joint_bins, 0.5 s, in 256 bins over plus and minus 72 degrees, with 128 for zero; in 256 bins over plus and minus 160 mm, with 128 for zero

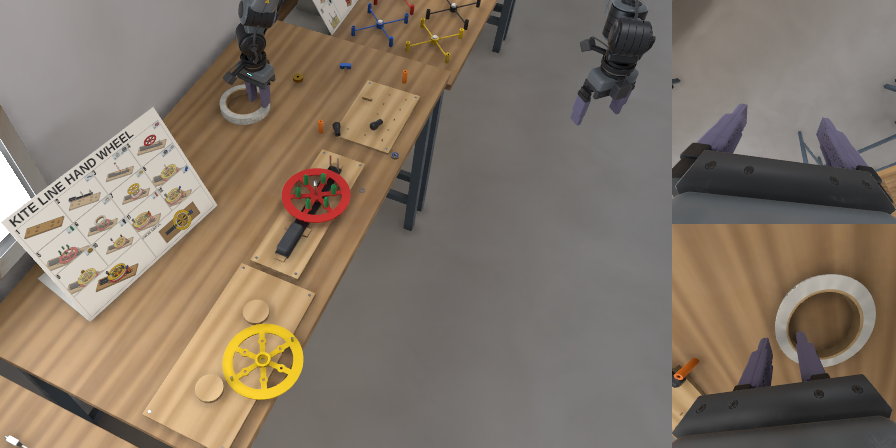R joints -27 69 -70 51 9 20 -42, -72 -694 863, 0 0 -100, -79 -62 0, 34. L joints 16 -10 -31 84 0 -103 32, 462 -18 1072, 0 0 -100, 0 100 0, 94. Torso joints 696. Base. Camera 1260 -938 2097, -55 20 -81, 34 94 0

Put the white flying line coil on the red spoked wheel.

137 112 127 103 122 136 123 92 128 128 128 128 128 128 128 255 128 128 128 128
